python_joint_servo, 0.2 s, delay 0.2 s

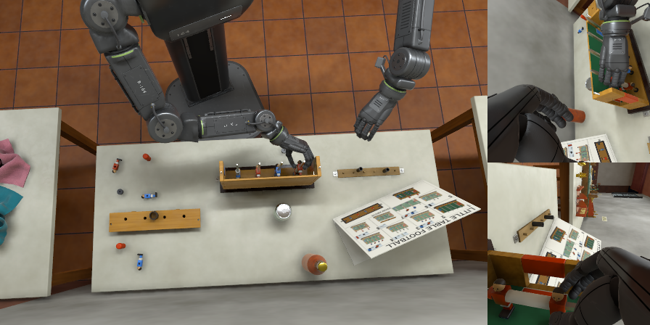R joints 42 3 -92 75 -25 -45 29, 503 143 797, 75 -13 -64, 27 95 14, 24, tips 12 21 105, 18 57 106, 3 58 106, -10 52 102, -23 54 92. L joints 103 77 -118 105 113 -38 -69, 503 320 989, 33 9 -94, -26 97 0, 50, tips 12 -8 104, 17 -71 105, 4 -71 105, -10 -71 102, -23 -73 92. Torso joints 773. Base. Camera 658 -115 1946, -20 8 -98, 39 92 0
right.servo_j([0.729, 0.059, -1.598, 1.308, -0.438, -0.787, 0.504])
right.gripper.move(0.024)
right.move_thumb(0.012, 0.021, 0.105)
right.move_index(0.018, 0.057, 0.106)
right.move_middle(0.003, 0.058, 0.106)
right.move_ring(-0.010, 0.052, 0.102)
right.move_little(-0.023, 0.054, 0.092)
left.servo_j([1.794, 1.337, -2.057, 1.829, 1.978, -0.666, -1.197])
left.gripper.move(0.050)
left.move_thumb(0.012, -0.008, 0.104)
left.move_index(0.017, -0.071, 0.105)
left.move_middle(0.004, -0.071, 0.105)
left.move_ring(-0.010, -0.071, 0.102)
left.move_little(-0.023, -0.073, 0.092)
torso.move(0.773)
base.move(0.000, 0.000, 0.000)

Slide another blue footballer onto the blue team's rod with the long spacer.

right.servo_j([0.732, 0.059, -1.627, 1.462, -0.395, -0.953, 0.446])
right.gripper.move(0.050)
right.move_thumb(0.012, 0.008, 0.105)
right.move_index(0.017, 0.071, 0.106)
right.move_middle(0.003, 0.071, 0.106)
right.move_ring(-0.011, 0.071, 0.102)
right.move_little(-0.023, 0.072, 0.092)
left.servo_j([1.795, 1.337, -2.057, 1.829, 1.978, -0.667, -1.196])
left.gripper.move(0.051)
left.move_thumb(0.013, -0.007, 0.104)
left.move_little(-0.023, -0.072, 0.092)
